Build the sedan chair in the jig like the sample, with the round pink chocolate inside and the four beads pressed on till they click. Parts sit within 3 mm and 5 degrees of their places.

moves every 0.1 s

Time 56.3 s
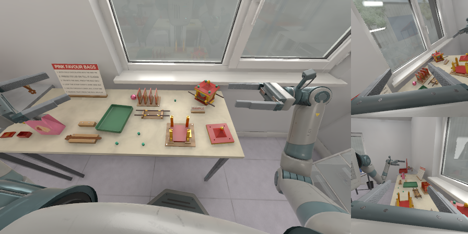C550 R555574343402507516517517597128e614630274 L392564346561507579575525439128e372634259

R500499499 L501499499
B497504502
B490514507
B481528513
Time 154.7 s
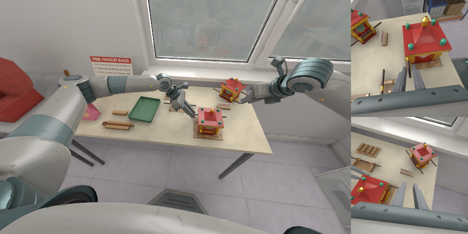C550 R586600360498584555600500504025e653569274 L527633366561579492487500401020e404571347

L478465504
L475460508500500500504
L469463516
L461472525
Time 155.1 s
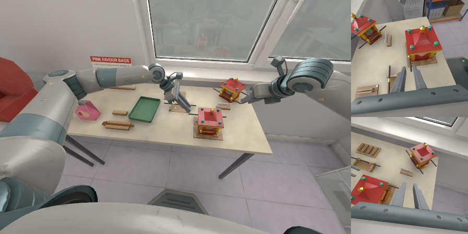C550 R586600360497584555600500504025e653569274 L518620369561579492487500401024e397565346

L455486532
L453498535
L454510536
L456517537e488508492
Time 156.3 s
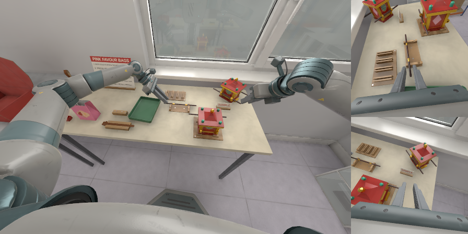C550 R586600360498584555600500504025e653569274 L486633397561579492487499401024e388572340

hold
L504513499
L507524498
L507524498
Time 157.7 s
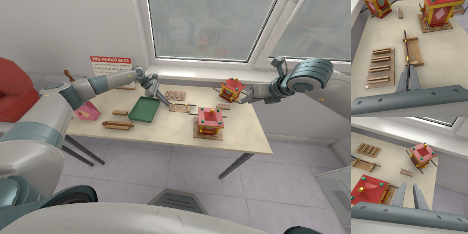C550 R586600360498584555600500504025e653569274 L488640397561579492487500401007e390575340

L499463495
L496446486
L493443475e478472492
L489449460e469473485
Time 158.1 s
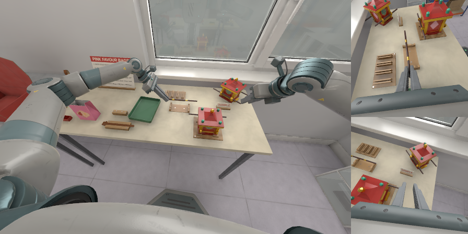C550 R586600360497584555600500504025e653569274 L487625393561579492488500401007e385568339

L487460448
L486477438
L486490434
L487504432
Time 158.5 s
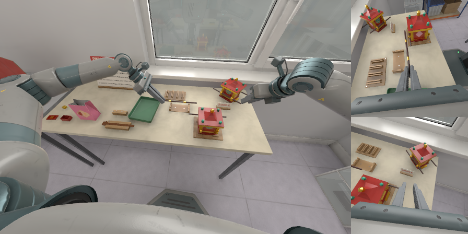C550 R586600360497584555600500504025e653569274 L483615377561579493488500401007e372562330

L488514432
L491526435e474506473
L495534441
L502539454
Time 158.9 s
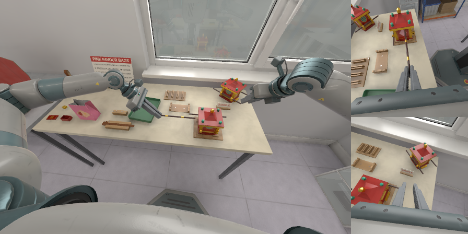C550 R587600360498584555600500504025e653569275 L479622352561579493488500401007e362564320

L506539467
L506527482
L504513492
L501503497
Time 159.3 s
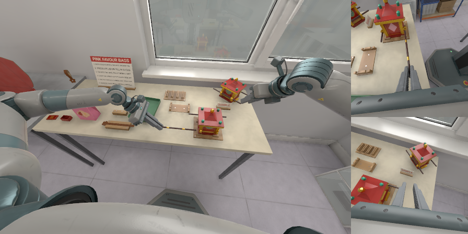C550 R587600360498584555600500504025e653569274 L481633344561579492487499401007e361568319

hold
hold
L504500499
L508501498
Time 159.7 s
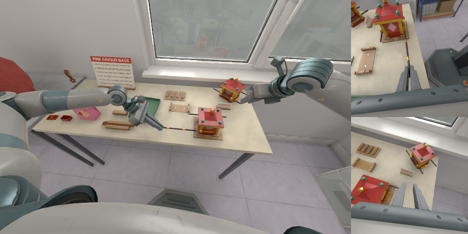C550 R586600360498584555600500504025e653569275 L481633344561579492487500401007e361569319

L511501497
L511500497
L512499498501500500500
L516499498
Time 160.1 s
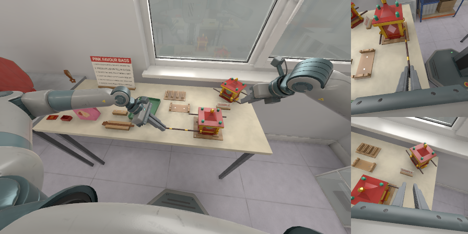C550 R587600360498584555600500504025e653569275 L485633343561579492487500401007e364570322

L526499497
L537499494
L544499494e536506530
L545499494
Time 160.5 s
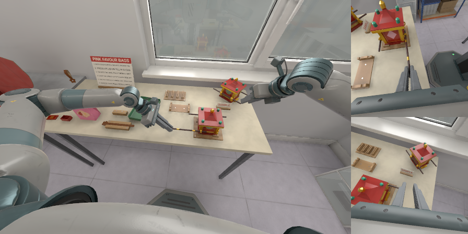C550 R587600360498584555600500504025e653569275 L496633341561579492487500401007e372572329

L537499495
L530499495
L530499495
L536499494
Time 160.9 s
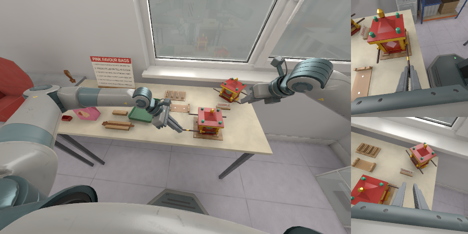C550 R586600360498584555600500504025e653569274 L508633340561579492487500401007e383574336

L540499495
L539499495e538506519
L529498495e529502514
L518498497
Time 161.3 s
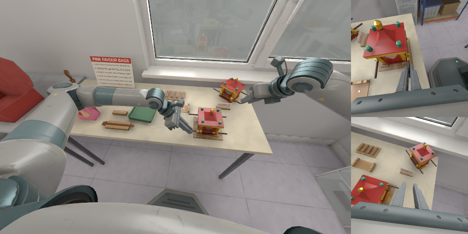C550 R586600360498584555600500504025e652569274 L521634338560579492487500401007e395576342

L508499498
hold
hold
hold
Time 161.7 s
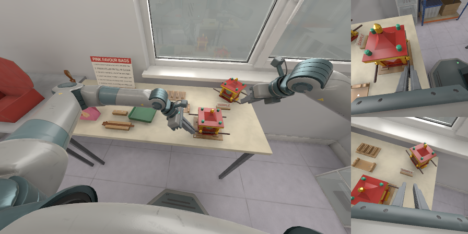C550 R586600360498584555600500504025e653569274 L523634338561579492487500401007e398577343

hold
hold
L500499499500500500513
hold
hold
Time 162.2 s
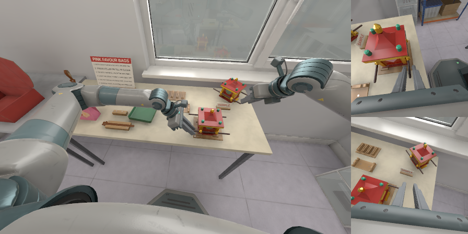C550 R586600360498584555600500504025e653569274 L524634338561579492487500401020e398577343

L499499499
hold
hold
L490487500
L481475501
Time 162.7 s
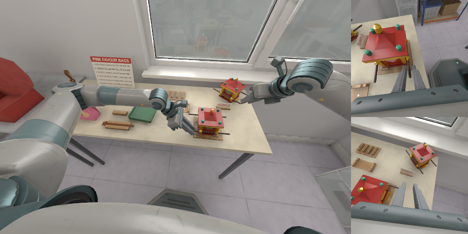C550 R586600360498584555600500504025e653569274 L523633338561579492487500401020e397576343

L470461503
L465455503500500500530
L465454503
L468458502
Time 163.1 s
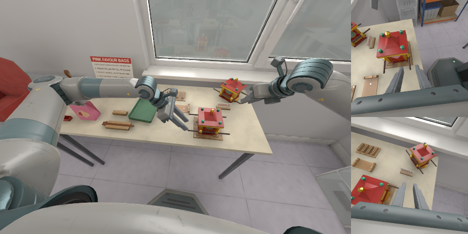C550 R586600360497584555600500504025e653569274 L512619339561579493488500401050e386567340

L479472501e481481491
hold
hold
hold
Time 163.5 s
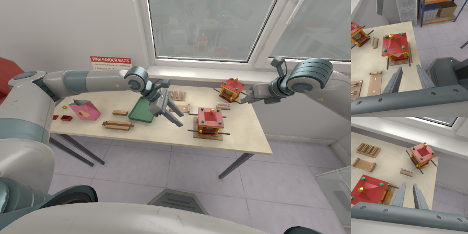C550 R586600360498584555600500504025e653569274 L507612340561579492487500401050e381562337

hold
hold
hold
hold
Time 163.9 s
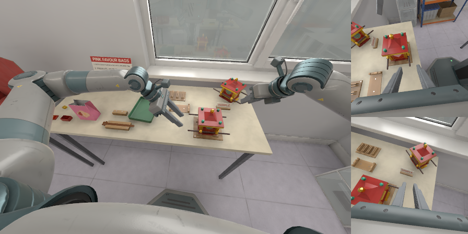C550 R586600360498584555600500504025e653569274 L507612340561579492487500401050e381562337

hold
hold
hold
hold
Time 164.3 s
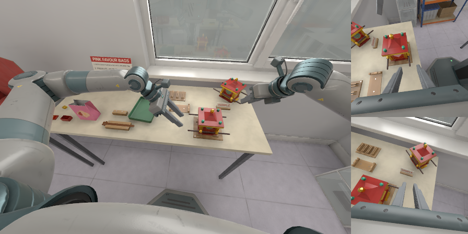C550 R586600360498584555600500504025e653569274 L507612340561579492487500401050e381562337

done
